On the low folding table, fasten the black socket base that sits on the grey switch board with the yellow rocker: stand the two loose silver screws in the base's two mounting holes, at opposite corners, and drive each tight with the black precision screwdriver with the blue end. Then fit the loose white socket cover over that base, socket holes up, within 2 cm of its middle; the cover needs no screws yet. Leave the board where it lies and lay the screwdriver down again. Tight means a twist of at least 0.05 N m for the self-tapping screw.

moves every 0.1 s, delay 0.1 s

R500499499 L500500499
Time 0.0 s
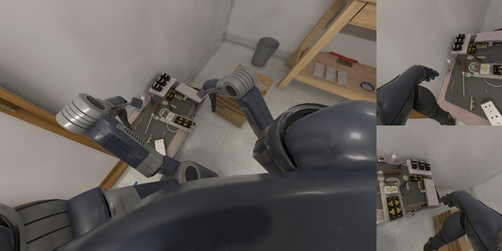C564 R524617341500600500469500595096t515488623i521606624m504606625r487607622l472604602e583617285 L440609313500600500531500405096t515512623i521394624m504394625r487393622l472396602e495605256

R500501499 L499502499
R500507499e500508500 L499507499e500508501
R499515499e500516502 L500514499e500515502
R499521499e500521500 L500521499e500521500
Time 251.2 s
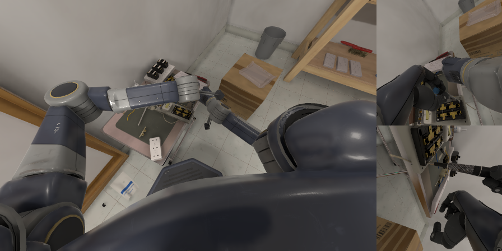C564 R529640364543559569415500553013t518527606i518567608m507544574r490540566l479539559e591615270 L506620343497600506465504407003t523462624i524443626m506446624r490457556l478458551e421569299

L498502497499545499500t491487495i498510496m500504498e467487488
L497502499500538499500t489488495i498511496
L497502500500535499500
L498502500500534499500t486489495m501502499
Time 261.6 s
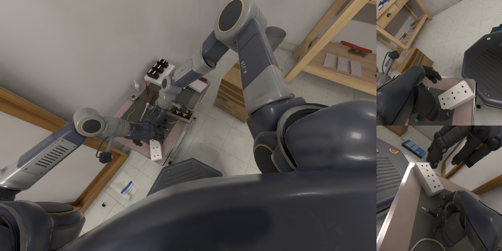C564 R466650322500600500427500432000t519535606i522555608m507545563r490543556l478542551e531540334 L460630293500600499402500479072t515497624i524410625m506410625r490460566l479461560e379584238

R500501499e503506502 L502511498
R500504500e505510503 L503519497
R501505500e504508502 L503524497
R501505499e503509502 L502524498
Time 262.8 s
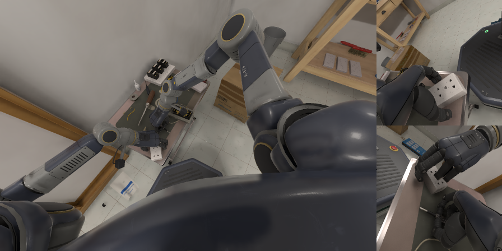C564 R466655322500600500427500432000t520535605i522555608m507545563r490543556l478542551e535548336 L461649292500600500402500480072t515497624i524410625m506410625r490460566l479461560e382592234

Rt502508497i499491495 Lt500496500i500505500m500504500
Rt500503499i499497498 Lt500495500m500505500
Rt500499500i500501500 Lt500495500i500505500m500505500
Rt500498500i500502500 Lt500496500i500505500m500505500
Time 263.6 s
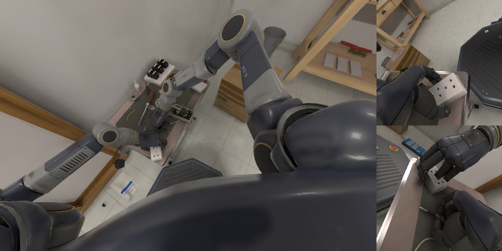C564 R466655322500600500427500432007t520530606i523559607m507545563r490543556l478542551e535548336 L461648292500600500402500480053t515488624i524420625m506420625r490460566l479461560e382592234

Rt497496500i494510500m500499507r500498506l501498506 Lt500496500i500505500m500505500
Rt499501500m499500506l500499503 Lt500501500i500501500m500505500
Rt499503500i497498500r500500505l501499505 Lt500496500i500501500m500501500
Rt500506498i501492498m500501500r500500501l501500501 Lt501488499i500504500m500503499r500500498l500499498
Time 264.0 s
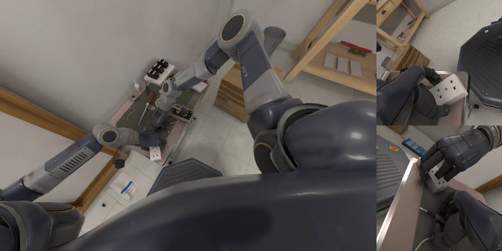C564 R466655322500600500427500432016t518526606i517571607m506543572r490540563l478539556e535548336 L461648292500600500402500480049t515488625i524424625m506424626r490460566l479461560e382592234

Rt500509497i502489497m500500497r500501498l501501498 Lt501481497i499507499m500506498r500500497l501500497
Ri501491497r500500497 Li499508498m500508497r500500497l501500497
Ri501495499m500500497r500500497 Lt501482497i499511498m500510497r500500497l501500497
Rt500494503i499506503m500499503r500500502l500500503 Lr500500497
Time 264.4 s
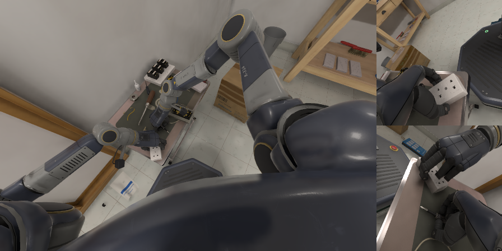C564 R466655322500600500427500432002t518534604i519560604m506543570r490541561l479540555e535548336 L461648292500600500402500480046t515485624i524424625m506424625r490460563l479461557e382592234

Rt500492503i499508503m500500505l500500503 Lr500500497l500500498
Rr500500502l500500502 Lr500500497l500500498
Rr500500502l500500501
Ri499501501r500500502 Lr500499497l500499498
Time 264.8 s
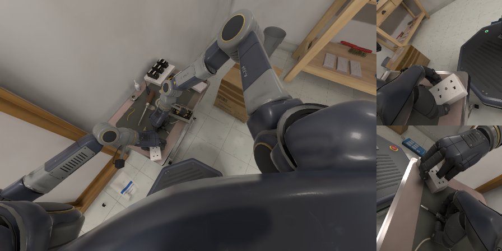C564 R466655322500600500427500432012t518527606i518567607m506543574r490541564l479540558e535548336 L461648292500600500402500480046t515485624i524424625m507424625r490460559l479461554e382592234

Re508509502
Rl500499501e514516503
R501500499e517520503 Lr500499499l500499499
Re517521502 Le500501501
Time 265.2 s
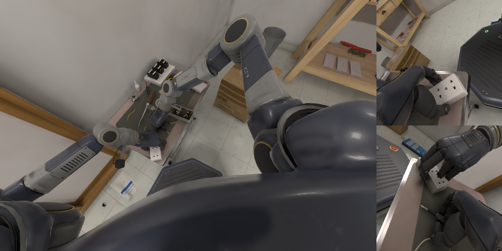C564 R466655322500600500427500432013t518527606i517567607m506543574r490541565l478539559e540553337 L461648292500600500402500480046t515485624i524424625m507424625r490459557l479460552e382592234

Rl501500500e516523501
Re516524499 Lr499499499l500499499e500500501
Re515525498
R500500500t500501500e515528496
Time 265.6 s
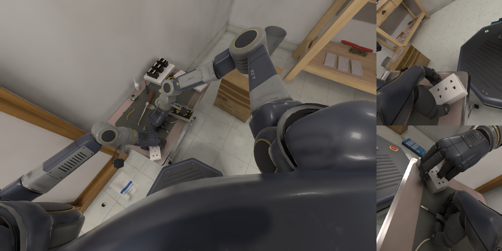C564 R466654322500600500427500432013t518527606i517567608m506543574r490541566l479539559e548563337 L461648292500600500402500480046t515485624i524424625m507424625r490458556l478458551e382591234

Re514528495
R500495500e511518496
R501489500e505504499
R502480500500501500500e507492501
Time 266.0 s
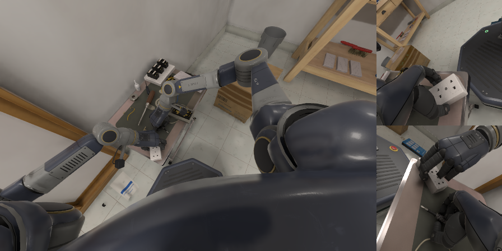C564 R466653322500600500427500432013t518528606i517567608m506543574r490541566l479539559e552570335 L461648292500600500402500480046t515485624i524424625m507424625r490458556l478458551e382592234

R504472500500502500500i500499500
R511464499500505500500 L500496500
R519459500500508500500 L500490500
R524456500500511500500 L502483501500498500500
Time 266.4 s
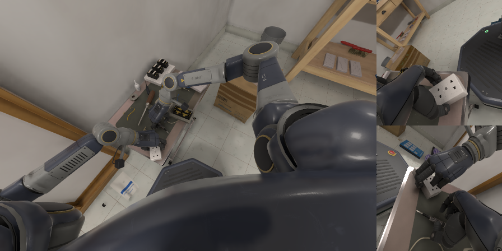C564 R469640322500600500423500436012t518528606i517567608m506543574r490541566l479539559e561560336 L461647292500600500402500480046t515485624i524424625m507424625r490458556l478458551e382591234

R526454500500512500500 L505477505500496500500
R530459500499514500500 L510472516500492501500
R535468500499516500500 L517469526500486501500
R543477500500519500500 L522471533500482500500
